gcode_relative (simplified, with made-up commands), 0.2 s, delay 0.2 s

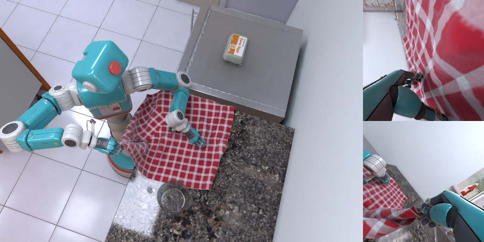R 299 18 1137, 15 40 -90, 45 78 43, 0, tips 9 40 79, 16 32 83, 2 29 83, -8 28 81, -18 30 72. L 277 335 921, -6 62 -78, -100 -9 0, 63, tips 10 8 81, 14 -69 82, 3 -70 83, -9 -70 80, -18 -67 69. Camera 614 129 2122, -34 12 -93, 27 96 3

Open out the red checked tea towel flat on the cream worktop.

T2 G91 G1 X0.0 Y0.4 Z-1.9
